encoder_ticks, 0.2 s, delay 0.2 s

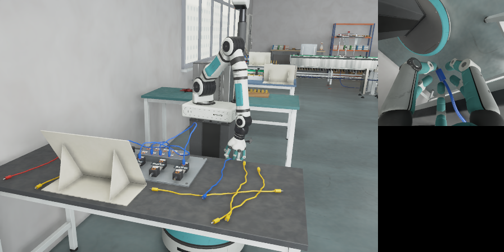R joints -59 38 131 -11 23 67, 239 259 788, -5 -22 -97, 100 3 -5, 41, tips 0 -29 146, 27 -9 147, 17 23 147, -16 23 146, -27 -9 146. Torso joints 704. Base. Camera 1888 733 1499, -87 -40 -29, -42 91 1
1382,2485,3535,1926,2314,2807,41,0,-29,146,27,-9,147,17,23,147,-16,23,146,-27,-9,146,704,0,0,2048

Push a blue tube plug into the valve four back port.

1381,2485,3535,1927,2313,2807,34,0,-24,146,22,-8,147,14,19,147,-14,20,146,-23,-8,146,704,0,0,2048
